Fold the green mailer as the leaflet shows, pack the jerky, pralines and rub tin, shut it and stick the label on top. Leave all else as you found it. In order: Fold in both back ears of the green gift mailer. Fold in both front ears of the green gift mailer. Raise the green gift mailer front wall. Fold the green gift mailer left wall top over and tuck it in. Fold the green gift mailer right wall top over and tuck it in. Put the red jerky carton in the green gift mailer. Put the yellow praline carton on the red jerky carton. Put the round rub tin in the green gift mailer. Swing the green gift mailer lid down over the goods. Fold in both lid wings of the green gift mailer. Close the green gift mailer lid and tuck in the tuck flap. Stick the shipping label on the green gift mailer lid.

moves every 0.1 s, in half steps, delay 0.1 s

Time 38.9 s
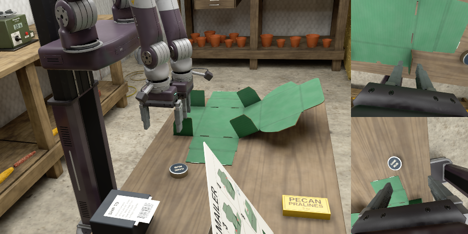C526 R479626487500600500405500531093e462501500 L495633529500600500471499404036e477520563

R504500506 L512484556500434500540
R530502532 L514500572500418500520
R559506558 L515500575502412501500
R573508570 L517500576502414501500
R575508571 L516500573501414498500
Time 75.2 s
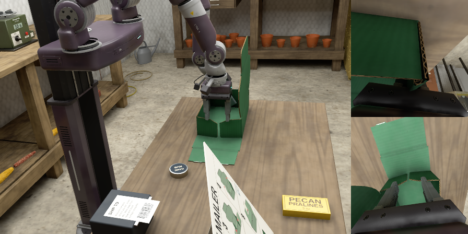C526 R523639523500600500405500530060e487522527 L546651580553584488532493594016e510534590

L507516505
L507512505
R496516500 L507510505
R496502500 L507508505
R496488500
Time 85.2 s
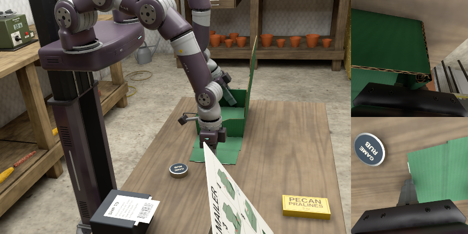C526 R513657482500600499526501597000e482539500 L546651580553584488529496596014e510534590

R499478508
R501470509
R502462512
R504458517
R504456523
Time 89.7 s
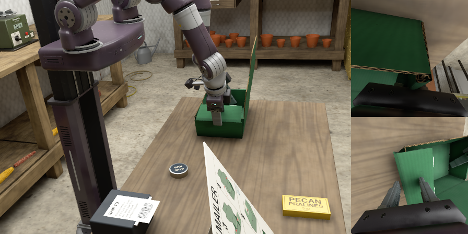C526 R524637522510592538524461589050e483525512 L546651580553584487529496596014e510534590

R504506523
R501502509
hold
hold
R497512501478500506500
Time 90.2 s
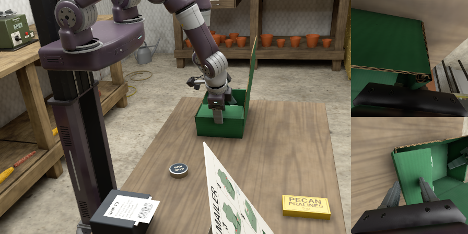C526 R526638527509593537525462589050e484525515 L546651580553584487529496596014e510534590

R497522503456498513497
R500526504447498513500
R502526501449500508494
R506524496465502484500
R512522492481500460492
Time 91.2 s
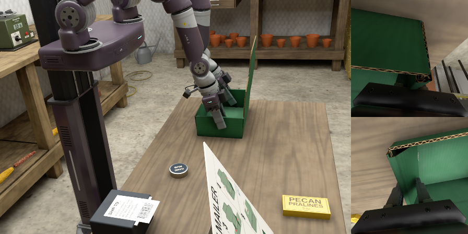C526 R528647525532595497524495597034e484527529 L546651580553584487529496596014e510534590

R503502497499500493500
R501500498e400550512
Re400548512
Re402546513
Re403546511
R498498499500500500503
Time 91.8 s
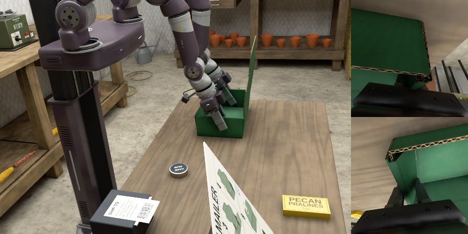C526 R529648524539592495524495597030e482529529 L546651580553584487529496596014e510534590

Re403546511
Re405546511
Re438530505
Re396552512
Re423540508
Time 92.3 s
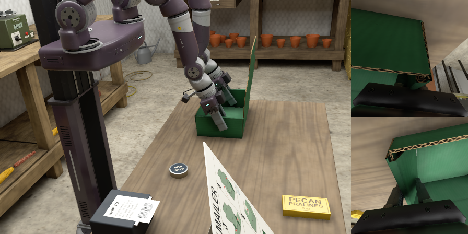C526 R529648524539592495524495597034e479530529 L546651580553584487529496596014e510534590

R501502498497500497491
R509510493486502481500
R513512490478506470497
R512512492483504474500
R510514496492502488490
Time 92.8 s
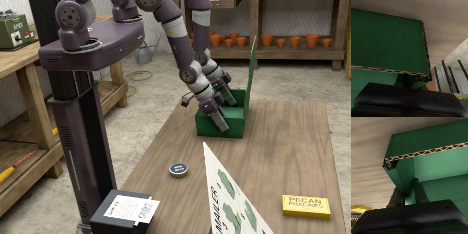C526 R530648523550586488525499597026e476534532 L546651580553584487529496596014e510534590

R506514491498500499473
R503514486497500501500
R501516486490500503500
R500516485485502505500
R498516484485502505500
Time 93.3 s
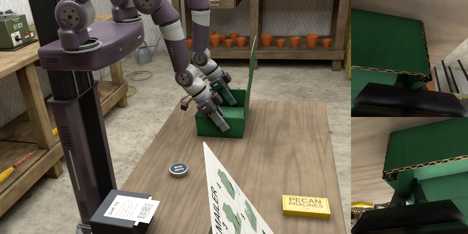C526 R530649523555583487525499597022e475535532 L546651580553584488529496596014e510534590

hold
hold
hold
hold
hold
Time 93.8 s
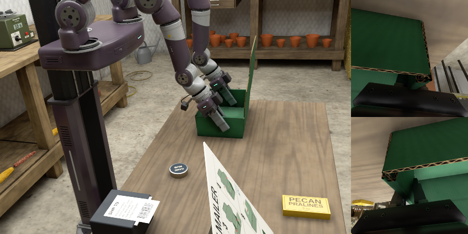C526 R530649523554583485525501597022e476535532 L546651580553584488529496596014e510534590

hold
hold
hold
R499510487
R499504487
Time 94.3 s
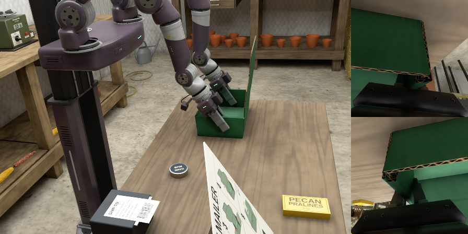C526 R530649523554583485525501597021e476535532 L546651580553584488529496596014e510534590

R499502487
hold
hold
hold
hold
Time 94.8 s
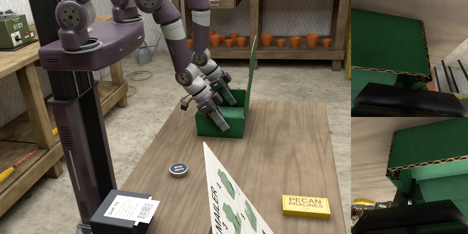C526 R530648522553583483526503597014e476535532 L546651580553584487529496596014e510534590

R500510494493500501507
R500522494
R500530494
R500532496497500501507
R498526495
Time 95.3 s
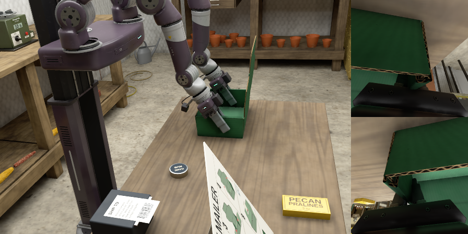C526 R530650521553583482526505596017e477536533 L546651580553584487529496596014e510534590

R497520497
R497522497
R499524497
R500526496
hold
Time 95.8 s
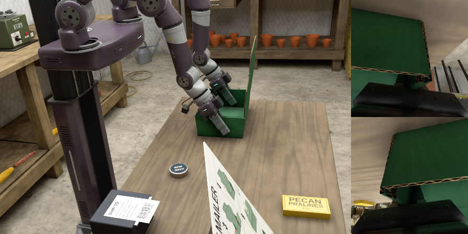C526 R530652521552583482526505596017e477538533 L546651580553584487529496596014e510534590

R500526496
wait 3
R500528496
R500530496
R500534494
R499536493
hold
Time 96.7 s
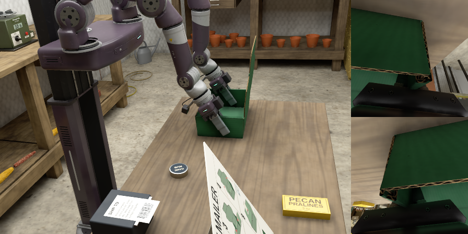C526 R530652521551584482526505596017e478538532 L546651580553584487529496596014e510535590

hold
hold
hold
hold
hold
hold
R500534494496500494508
R499536491
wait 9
R500534494494500493490
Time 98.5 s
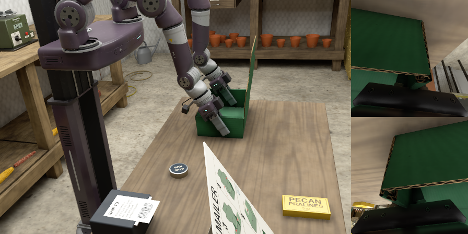C526 R530653521551584483526504597017e478538532 L546651580553584487529496596014e510535590

hold
hold
hold
hold
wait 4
L501510503504502491512
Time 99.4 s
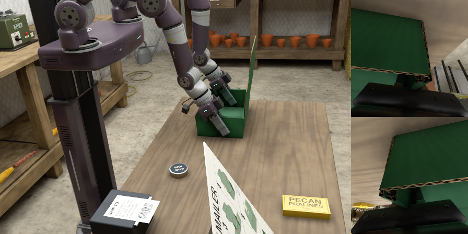C526 R530653521551585483526504596015e478538532 L546651580553584487529496596014e510535590

hold
hold
hold
L498502499500502494514
L494482498
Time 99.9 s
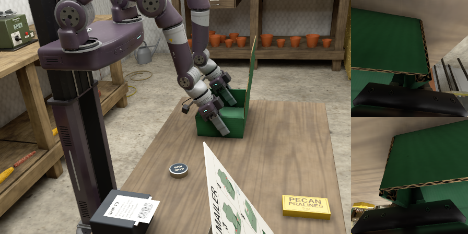C526 R530653521551585483526504596015e478538532 L546651581555583488529494596039e510535590

L493462497497500507500
L493446495491500529500
L492448499492498542500
L492458503502498538500
L495462502511498530500
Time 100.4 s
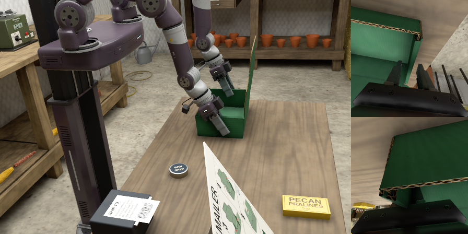C526 R530653521551585483527504596015e478538532 L543640581538591485529504596040e509521594

L494464500514498529500
L489470489508500529500
L490478492507500525500
L499480504511500520500
L501480507515498517500
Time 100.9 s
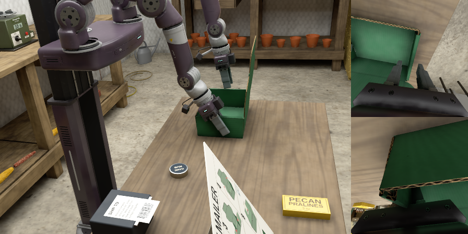C526 R530653521551585483527504596015e478538532 L540632581515598492527503596040e509511596

L499480502512498518500
L494482498508500518500
L500490496
L501496496502500505500
hold
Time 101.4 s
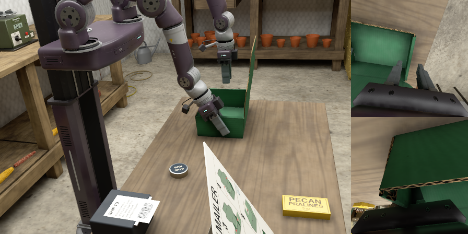C526 R530653521551585483527504596015e478538532 L539627582504600500527499596040e509509596

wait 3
L504504495
L505504493
hold
hold
L503502497
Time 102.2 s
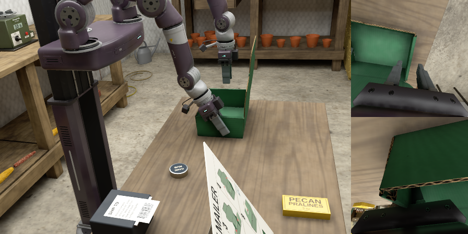C526 R530653521551585483527504596015e478538532 L539627582503600500527499596040e509509595

hold
R500528494
R500514494
R499504491490498494500
R500496489484498496500
R500494489482498497500
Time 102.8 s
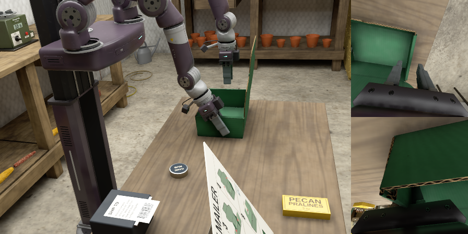C526 R530652521550585482526505596015e478538532 L540628581503600500527499596040e509509595

R499496493
hold
hold
hold
R499510497
R497516497
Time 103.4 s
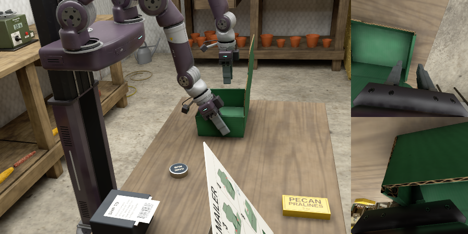C526 R530651520551584480526508596015e478537533 L540627581503600500527499596040e509509595

R497520497
R497522497
R497522497
hold
hold
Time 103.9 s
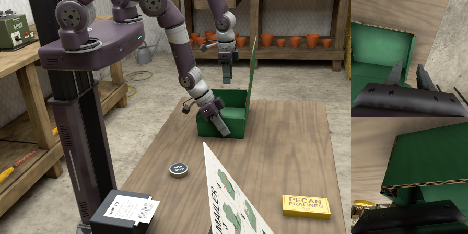C526 R530653520549585480525508596015e479538532 L540627581503600500527499596040e509509595

hold
hold
hold
R496524499490500492507
R496528499
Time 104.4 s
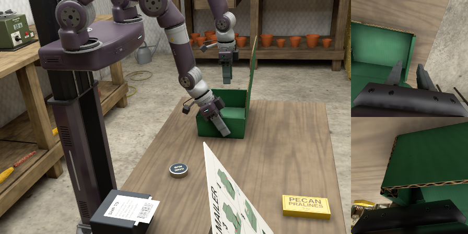C526 R530653520549585480525508596015e479538533 L540627581503600500527499596040e509509595

R496530499
R496534499
hold
R494534498490500494500
hold
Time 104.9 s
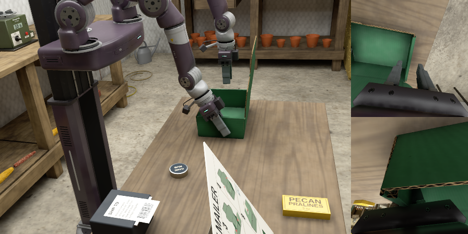C526 R530653520549585480525508596016e479538533 L539627581503600500527499596040e509509595

R496532499492502493507
hold
hold
hold
R496532499492502493510 L485484531500500500540
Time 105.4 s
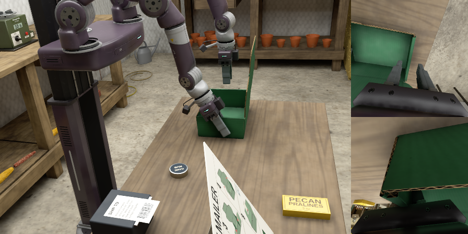C526 R530653520549585479525509596016e479538533 L539627581503600500527499596040e509509595

L469470556
Re512534507 L474474548e491468527
Re526530506 Le496486511
Re534526507 Le499498502
Re534528507 Le500500500
